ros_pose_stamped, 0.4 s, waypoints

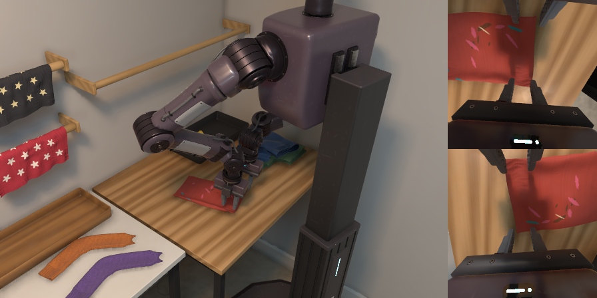R 280 4 839, 5 6 -100, 91 42 7, 34. L 231 116 839, 11 -5 -99, -91 -41 -8, 33. Base. Camera -626 895 1822, 63 -55 -54, -64 -77 3
right_pose: {position: {x: 0.2803, y: 0.0043, z: 0.8387}, orientation: {x: 0.539, y: 0.842, z: 0.039, w: 0.006}}
right_gripper: {position: 0.0342}
left_pose: {position: {x: 0.2309, y: 0.1160, z: 0.8395}, orientation: {x: -0.839, y: 0.541, z: -0.060, w: 0.008}}
left_gripper: {position: 0.0331}
base: {forward: 0.0000, left: 0.0000, turn_left: 0.000}

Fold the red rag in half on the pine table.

right_pose: {position: {x: 0.2809, y: 0.0046, z: 0.8316}, orientation: {x: 0.514, y: 0.857, z: 0.032, w: -0.001}}
left_pose: {position: {x: 0.2256, y: 0.1079, z: 0.8319}, orientation: {x: -0.854, y: 0.517, z: -0.058, w: 0.006}}
base: {forward: 0.0000, left: -0.0001, turn_left: 0.000}
